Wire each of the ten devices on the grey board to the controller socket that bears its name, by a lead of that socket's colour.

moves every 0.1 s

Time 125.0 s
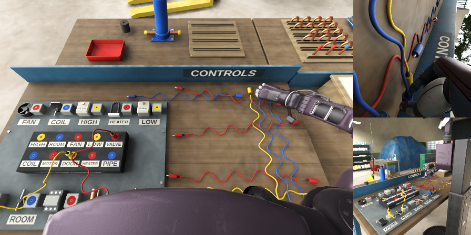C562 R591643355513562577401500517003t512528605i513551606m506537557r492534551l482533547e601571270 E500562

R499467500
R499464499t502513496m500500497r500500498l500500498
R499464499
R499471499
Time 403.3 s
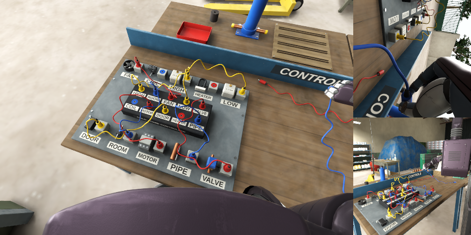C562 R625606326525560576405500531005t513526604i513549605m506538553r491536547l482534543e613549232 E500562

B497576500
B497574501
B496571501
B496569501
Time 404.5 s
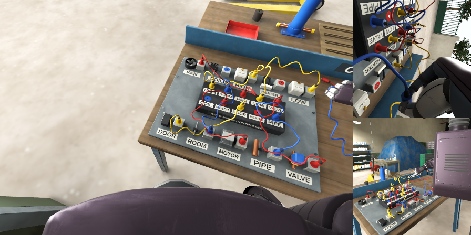C562 R626606326525560576405500531005t513526604i513549605m506538553r491536547l482534543e614549233 E500562

B500514500
hold
hold
Rt500512496i502489496l500501500
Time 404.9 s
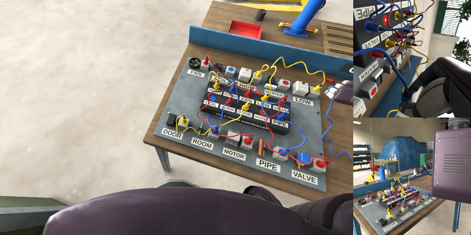C562 R626606326525560576405500532005t513526604i513549605m506538553r491536547l482534543e614549233 E500562

hold
hold
hold
hold
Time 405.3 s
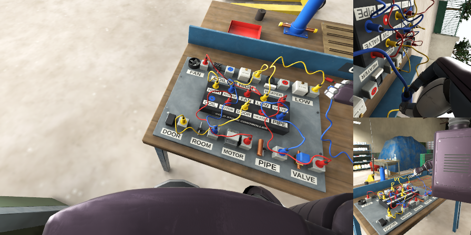C562 R625606326525560576405500531005t513526604i513549605m506538553r491536547l482535543e613549233 E500562

hold
R490498502
R478497504499500501500
R467496506496501505500
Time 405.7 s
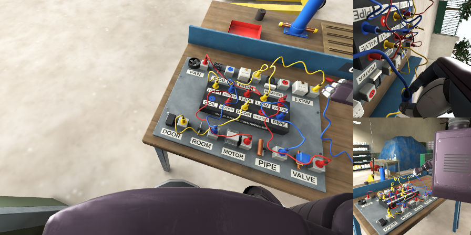C562 R621606327525561575405500532005t513526604i513549605m506538553r491536547l482535543e613548232 E500562

R458496508493503511500
R449496511488505518500
R443496512484507523500t502513496
R442497513480508525500
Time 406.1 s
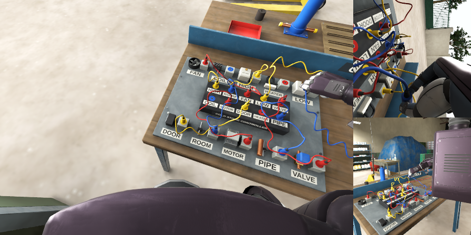C562 R601605331514576564409484539005t512526604i513549605m506538553r491536547l482535543e613548235 E500562

R445498513478509525500
R447498512477509525500
R449498512477510525500
R449498511476511524500
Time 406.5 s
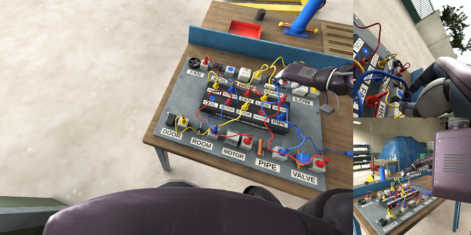C562 R579605335490593536424469557005t513526604i513549605m506538553r491536547l482535543e612551246 E500562

R450499512475511522500
R448501512473511521500e491502537
R448504512473512520500
R447510512474512518500
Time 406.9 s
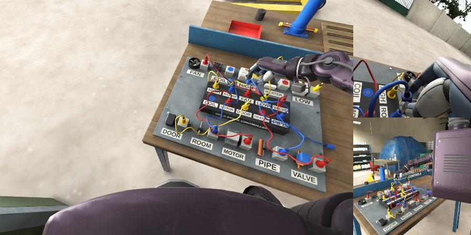C562 R557606339465593505444474579005t513526604i513549605m506538553r491536547l482535543e609552261 E500562

R449520511475512516500
R456530509477510514500
R465537507481509511500
R476539505486507507500
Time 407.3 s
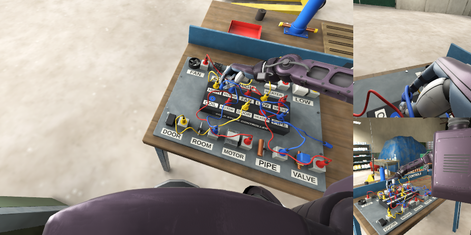C562 R539617343445582483460493591005t513526604i513549605m506538553r491536547l482535543e601558276 E500562

R485535503492504504500
R492526501496502502500t501512497i502488496
R496516500
R498508499
